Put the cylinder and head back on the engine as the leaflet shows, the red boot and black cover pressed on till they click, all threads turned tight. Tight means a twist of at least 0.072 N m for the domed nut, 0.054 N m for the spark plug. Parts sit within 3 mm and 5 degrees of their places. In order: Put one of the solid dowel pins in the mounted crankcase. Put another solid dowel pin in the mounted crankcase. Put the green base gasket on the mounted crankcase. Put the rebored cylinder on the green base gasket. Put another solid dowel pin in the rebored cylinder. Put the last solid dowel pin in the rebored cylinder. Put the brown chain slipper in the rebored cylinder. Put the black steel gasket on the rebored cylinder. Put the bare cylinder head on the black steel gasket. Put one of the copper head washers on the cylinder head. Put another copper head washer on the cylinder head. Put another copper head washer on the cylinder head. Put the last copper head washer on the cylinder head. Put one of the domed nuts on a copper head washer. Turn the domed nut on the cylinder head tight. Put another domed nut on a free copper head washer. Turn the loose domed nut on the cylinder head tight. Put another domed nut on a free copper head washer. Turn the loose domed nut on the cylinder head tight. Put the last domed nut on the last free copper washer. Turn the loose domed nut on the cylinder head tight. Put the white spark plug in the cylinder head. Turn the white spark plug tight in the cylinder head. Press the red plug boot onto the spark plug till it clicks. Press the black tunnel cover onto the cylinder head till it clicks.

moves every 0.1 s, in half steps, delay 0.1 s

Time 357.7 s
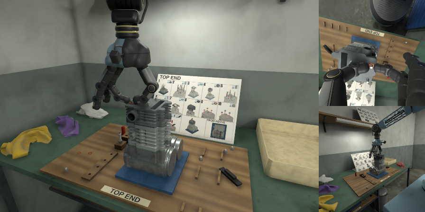C519 R478540372499600500402499521010t500481658i530595676m500515660r470595676e473437262

Rt500496500m500503500
Rt500496500
hold
R498496499m500501500
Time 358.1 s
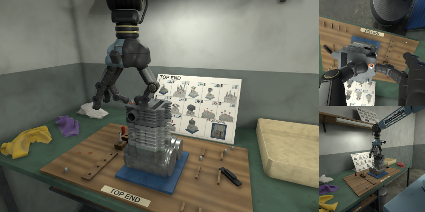C519 R478540372499600500402499521017t500477657i530595676m500517660r470595676e473437262

R492476498500498500500t500497501i500512494m500503500r500512494
R481456497500496500500t500499501i500517491r500517491
R454458505500490500500t500501500i500517490r500517490
R428482515498484499500i500515489r500516489e488490514
